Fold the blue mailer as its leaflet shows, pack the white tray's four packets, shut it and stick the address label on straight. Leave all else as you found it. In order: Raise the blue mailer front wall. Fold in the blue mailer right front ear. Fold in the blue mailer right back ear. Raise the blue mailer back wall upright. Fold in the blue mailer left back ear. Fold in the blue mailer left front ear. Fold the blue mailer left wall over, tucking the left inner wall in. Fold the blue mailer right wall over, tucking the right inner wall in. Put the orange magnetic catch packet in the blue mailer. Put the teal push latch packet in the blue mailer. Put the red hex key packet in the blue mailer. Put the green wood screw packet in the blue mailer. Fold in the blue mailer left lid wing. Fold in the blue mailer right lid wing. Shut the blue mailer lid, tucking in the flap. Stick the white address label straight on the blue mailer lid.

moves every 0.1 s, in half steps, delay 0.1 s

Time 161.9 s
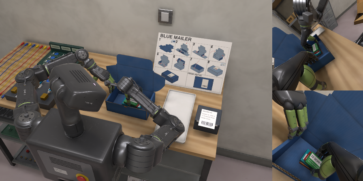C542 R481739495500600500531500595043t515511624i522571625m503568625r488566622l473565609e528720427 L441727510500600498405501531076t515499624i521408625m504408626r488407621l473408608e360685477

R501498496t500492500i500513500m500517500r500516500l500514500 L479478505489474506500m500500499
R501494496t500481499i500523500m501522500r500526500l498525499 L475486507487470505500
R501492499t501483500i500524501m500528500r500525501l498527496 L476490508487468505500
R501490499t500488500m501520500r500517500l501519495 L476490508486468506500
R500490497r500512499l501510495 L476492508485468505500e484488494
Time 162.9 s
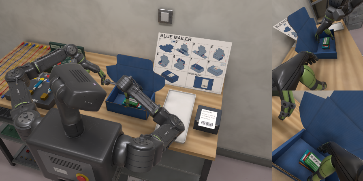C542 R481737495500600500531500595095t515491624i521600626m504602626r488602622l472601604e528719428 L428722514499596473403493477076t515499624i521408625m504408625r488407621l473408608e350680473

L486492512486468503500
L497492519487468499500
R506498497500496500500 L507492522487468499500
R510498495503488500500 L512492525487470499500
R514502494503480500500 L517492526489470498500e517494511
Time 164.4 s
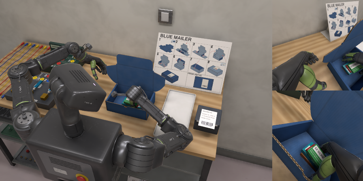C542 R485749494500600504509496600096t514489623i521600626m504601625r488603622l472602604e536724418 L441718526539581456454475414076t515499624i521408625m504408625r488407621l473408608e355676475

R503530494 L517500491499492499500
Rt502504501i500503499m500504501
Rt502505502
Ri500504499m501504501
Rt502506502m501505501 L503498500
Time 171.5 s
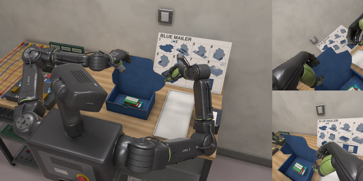C542 R528693489430570515526506596019t516532623i521565624m504568625r488569622l472571609e554711407 L478679497521590538455544422041t515481624i521425625m504425625r488424621l473422609e383652477

R484518572 L555486529504500498500e552494499
R454532550501502499500 L555492531
R434542531 L551502533503500497500
R427546520 L544514532503500497500
R438542514 L532530527
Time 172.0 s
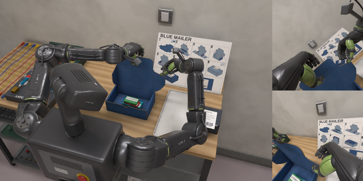C542 R518702505430569515526505596028t515525624i521569625m504569625r488569622l472571609e547714414 L495678507522589540455546423041t515481624i521425625m504425625r488424621l473422609e397653477

R455530508 L521538519
R470520503 L508538510501500499500
R480514501 L501530501
R489506501 L499516499e501506501
hold
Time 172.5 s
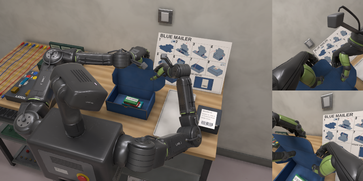C542 R511708507430569515526505596028t515525624i521569625m504569625r488569622l472571609e544718415 L499687510523588541456547423041t515481624i521425625m504425625r488424621l473422609e400658478

hold
hold
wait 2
R496496499 L494498500
L492498500
hold
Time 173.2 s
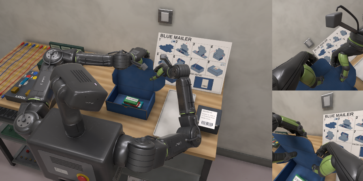C542 R510708507430569515526505596028t515525624i521569625m504569625r488569622l472571609e544718415 L498687510523588541456547424041t515481624i521425625m504425625r488424621l473422609e399658478

hold
hold
Rt500504500i500496500m500496500r500495500l500495500 L497498497
hold
Ri500496500r500495500l500495500 L496496496
Rt500503500i500496500m500496500r500495500l500495500 L496496496
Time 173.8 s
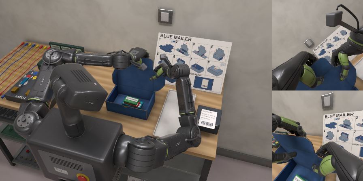C542 R510708507430569515526505596021t515529624i521565625m504565625r488565622l472567609e544718415 L498687510523588541456547424041t515481624i521425625m504425625r488424621l473422609e399658478

Ri500496500m500496500r500495500l500495500 L496496496
Rt500503500i500496500m500496500r500495500l500495500 L496498496
Rt499503500i500496500m500496500r500494500l500495500 L496496496
Rt499503500i500496500m500496500r500494500l500495500 L495496493
Rt500503500i500495500m500496500r500494500l500495500 L492496485
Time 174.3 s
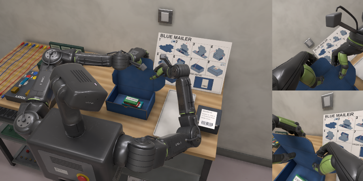C542 R510708507430569515526505596011t515533624i521559625m504559625r488556622l472559609e544718415 L497687509523588541456547424041t515481624i521425625m504425625r488424621l473422609e399658478

Rt500503500i500495500m500496500r500494500l500495500 L489498476
Rt500504500i500495500m499496500l500495500 L486500465
Ri500495500m499496500l500497500 L482504457
Rt500499500i500496500m500496500 L482512457e494498500
Rt500504499i500499500m500501500r500498500l500498500 L485522460i500503500e496500502
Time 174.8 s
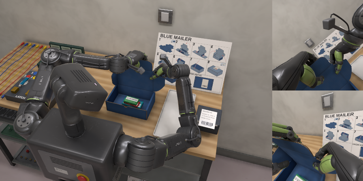C542 R510708507430569515526505596006t515531625i521552626m504553625r488551622l472553609e544718415 L494688500523588541456547424043t515481624i521422625m504424625r488424621l473422609e397657478

Rt501512497i500497498m500500499l500498500 L486532465e497508503
Rt503524492i499493496m500498498 L487540472i500505500
Rt504533487i499488494m501494497r501496498 L491546481i500507500
R500494500t505533487l501498499 L495550487i500509499
Rr501493497 L498558496i500512499m500504499
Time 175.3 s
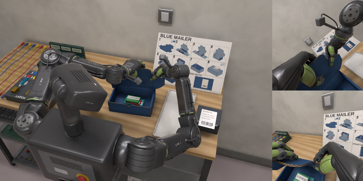C542 R510709506430570515525505597000t513533624i521544622m504550623r487552623l472552609e544719414 L492696495524587542457548424047t515481624i521417626m504421626r488424621l473422609e397661479

Ri499496498 L502560504i500514499m500506499
L502560510i500515499m500507499e506526505
L502560513i500516499m500509500e504522504
L502556510i500518498m500510499
Li500519498m500510500
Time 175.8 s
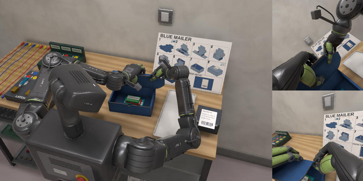C542 R510709506430570516526504597000t512533624i520544622m505550623r487553623l472552609e544719414 L493700496526585545458552426047t515481624i521418625m504421624r488424621l473422609e397664480

Rt507531487 Li500520498m500510500
Rr502492496 Li500521498m500510501
Li499522498m500510501
L497548497t500512500i500510500m500498502r500489500l500490500
Rr501492496l501497499 L491540481484502512500t500523500i500495502m500486502r500484501l500482497
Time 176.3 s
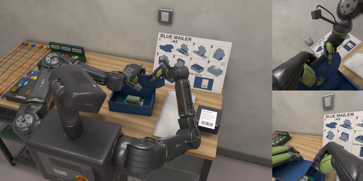C542 R510709506431570516526503597000t512533624i520544622m505550623r488554623l472553610e544720414 L493701496526585546458553426047t515483624i521420626m504422625r488422622l473419609e397664480

Rt508530488 L484528461479502514500t500521501i500489502m501481502r500479500l500481495
Rr501493497 L478510444479502514500t500515500i500494502m501482501r500485499
Rr501494497 L471502433479502514500t500508500i501503502m502487500r500491499e496478496
Rt508531487 L461510430479504514500m501494499r500494499e490480496
Ri500497499 L451532441479506514500i501515505m501500500r500495500
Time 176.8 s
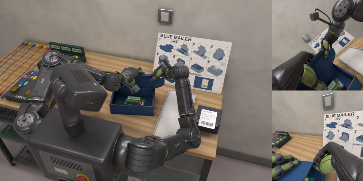C542 R510709507430569515525504597000t512532625i520543621m505550623r488554623l472554610e544720414 L487701485520592535454540421096t515507624i521390623m504390626r487398621l473401605e396660479

L445558474475506515500t500501500i500517505
Rt508530488i500496498 L448574512473506518500i500512503m500509501r500500501
Rt507528488i499493496m500496498 L459578542473506518500i500498500m499514502r500502501
Rt506526489i499490495m500495498 L470572559474506517500i500492498m498510501
Ri499487493r500497499 L482564567475506515500i500492498r500501500
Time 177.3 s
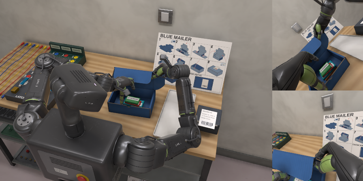C542 R510708507429569516526505596000t515537624i519549624m505551623r488551621l473550609e544718415 L474720486506599512445513418093t515509624i521404627m505398626r487396622l473401604e384669481

Rt504525489i500486493 L489556566478504512500m499501500e487522502
Rt504524490m500496498 L492548547486502509500i500496499m500499500e499518501
Rt502517493i498491496m500499499r500499500 L496536526493502505500
Rt502518493m500498499 L498520509
Rt502520492i498490495
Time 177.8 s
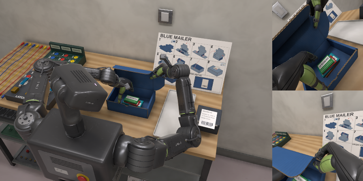C542 R510708507430569515526505596000t515536624i522548623m505551623r487551622l473550609e544719415 L473731497499600499442499419096t515510624i521398625m504398626r488397622l473401604e383674482

Rt502518493i498491496m500498499
Lt499497501
Rt501512496i498494497m500499499 L497502500
Rt500503499i500499499m500499500r500499500 L499500501t499496501
Rt500499500i501502500m500502500r500502500l500502500 L502500504504498498500
Rt500497499i501504500m500504500r500504500l500504500 L503498508506496497500t499495501
